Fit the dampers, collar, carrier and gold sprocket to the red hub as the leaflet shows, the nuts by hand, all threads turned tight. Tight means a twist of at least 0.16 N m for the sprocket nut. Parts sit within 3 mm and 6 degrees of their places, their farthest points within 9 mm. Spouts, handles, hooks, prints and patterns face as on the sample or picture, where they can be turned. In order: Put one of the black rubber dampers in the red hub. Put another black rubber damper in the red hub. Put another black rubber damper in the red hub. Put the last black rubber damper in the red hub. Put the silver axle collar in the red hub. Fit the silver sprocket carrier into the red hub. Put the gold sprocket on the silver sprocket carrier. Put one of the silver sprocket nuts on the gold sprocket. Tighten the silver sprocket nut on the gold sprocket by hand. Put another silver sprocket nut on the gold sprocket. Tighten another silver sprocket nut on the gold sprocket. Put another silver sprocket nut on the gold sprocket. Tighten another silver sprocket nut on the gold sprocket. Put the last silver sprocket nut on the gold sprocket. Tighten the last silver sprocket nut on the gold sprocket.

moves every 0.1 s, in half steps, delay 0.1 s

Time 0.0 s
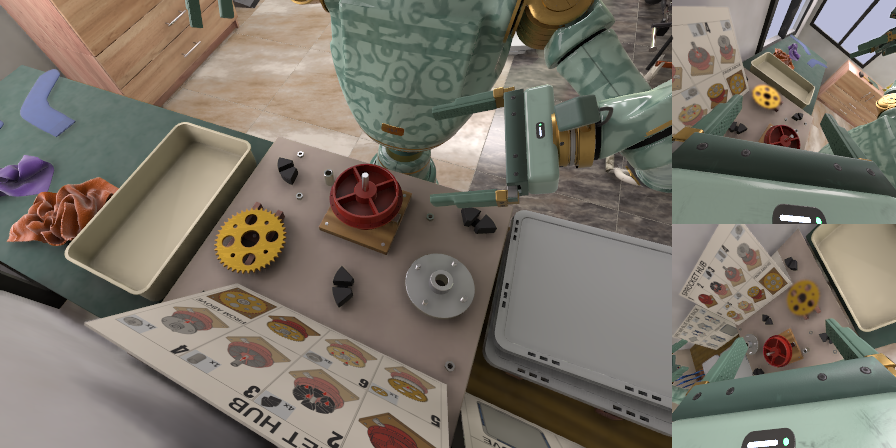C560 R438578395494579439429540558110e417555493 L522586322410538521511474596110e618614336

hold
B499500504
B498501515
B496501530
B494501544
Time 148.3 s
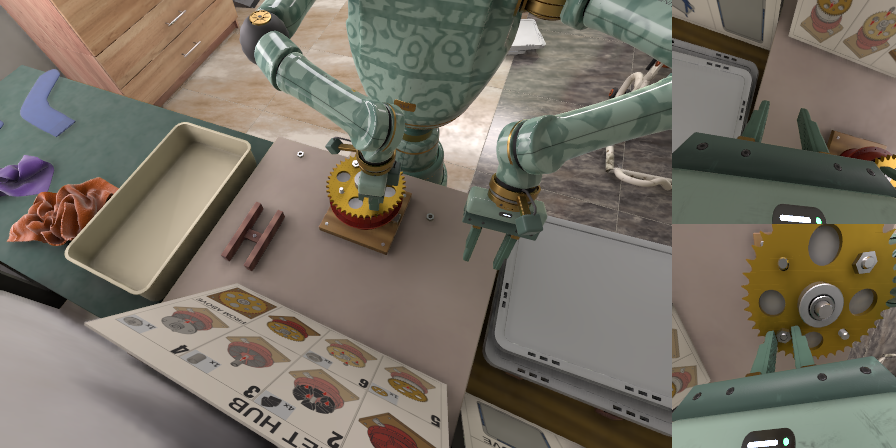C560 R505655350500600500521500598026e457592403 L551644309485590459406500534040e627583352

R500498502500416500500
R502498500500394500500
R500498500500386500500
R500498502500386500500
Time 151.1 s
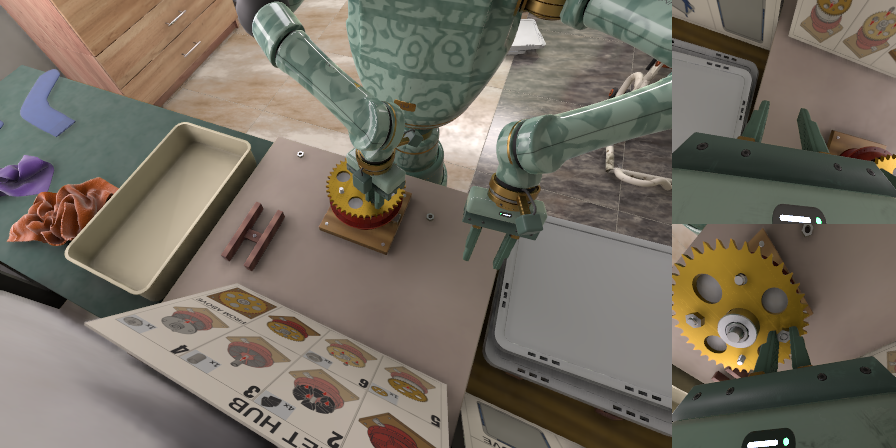C560 R504654350500600499545500411017e459579403 L551644309485590459406499534040e627583352

R502500502502614500500
R502500500502616500500
R502500500500616500500
R502500500500616498500
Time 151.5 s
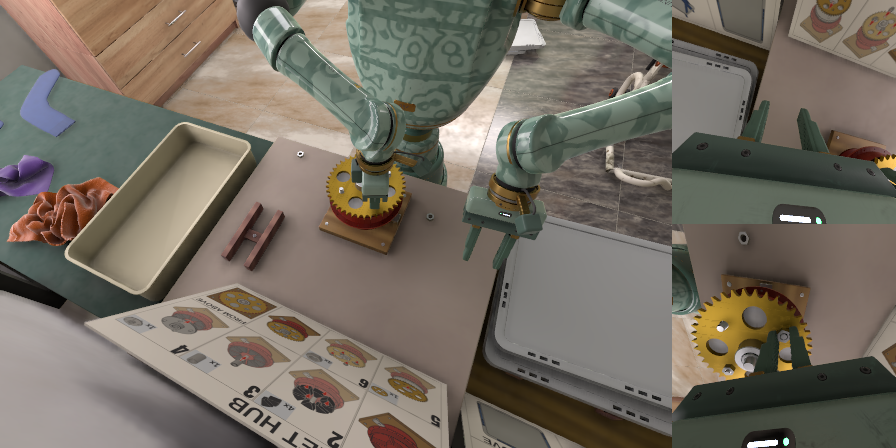C560 R504654350499600500460500408017e459581403 L551644309485590459406500534040e627583352

R502500500500616498500
R502500500500614500500
R502500500500614500500
R502500500500614498500e494518501
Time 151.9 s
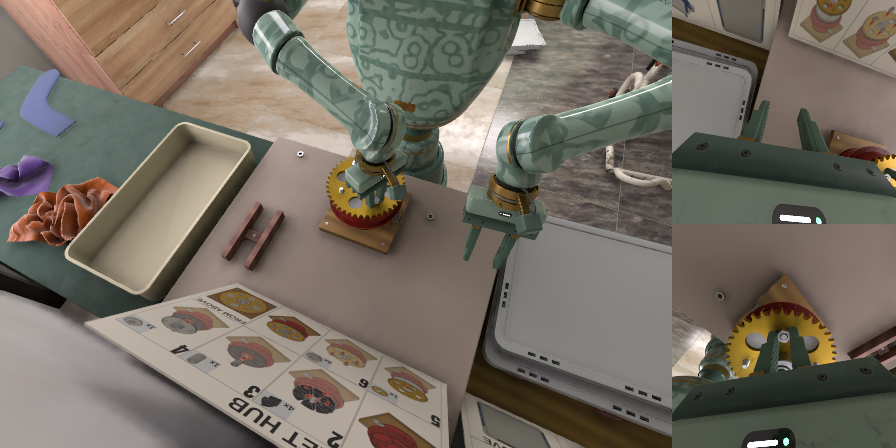C560 R505654350499600500404499470017e459582403 L551644309485590459406500534040e627583352

R502500500500616498500
R502500500500614498500
R502500500500616498500
R502500500500618498500
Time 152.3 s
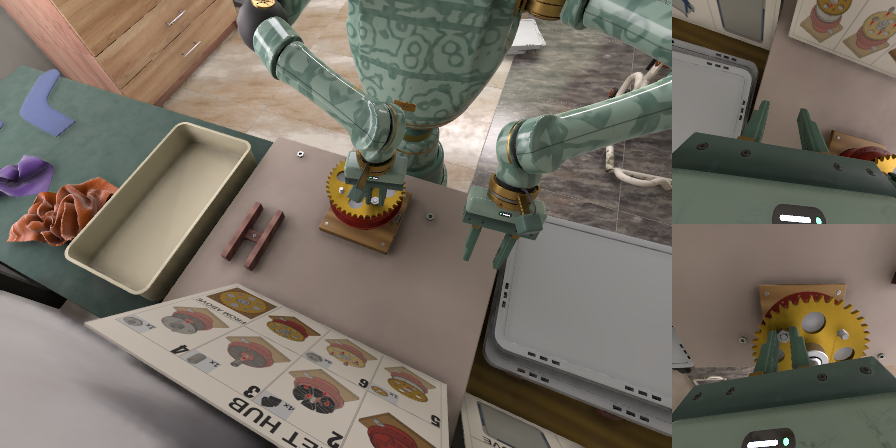C560 R505654350500600501410499544017e458586403 L551644309485590459406500534040e627583352

R500500500500614498500
R500500500500614498500
R500500500500616498500
R500500500500614498500
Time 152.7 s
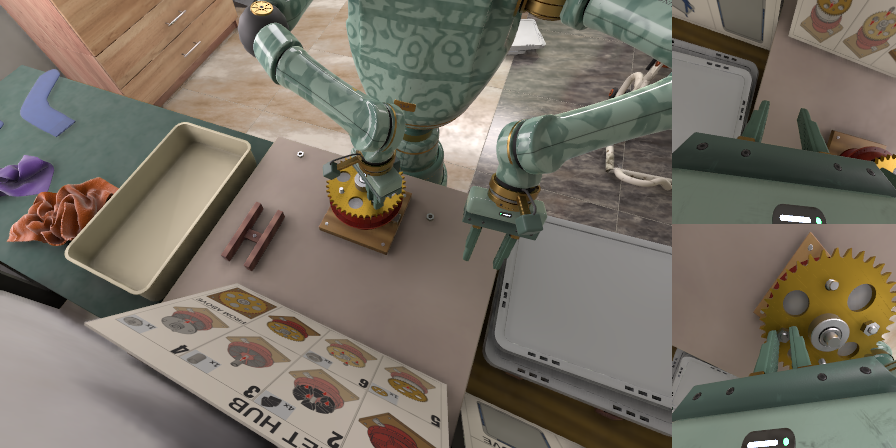C560 R505654350500600500476500597017e457589403 L551644309485590459406499534040e627583352

R500500500500596498500
R500500502500568500510
R500500502500512500509
R502500502500456500500
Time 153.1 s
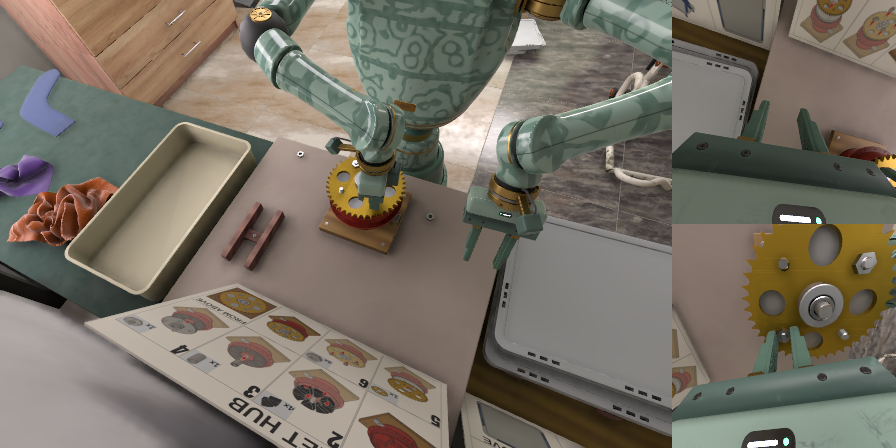C560 R505655350500600500521500598026e457591403 L551644308485590459406499534040e627583352

R502498500498416500500e500494500
R500498500500394500500
R500498502500386500500
R500498502500384500500
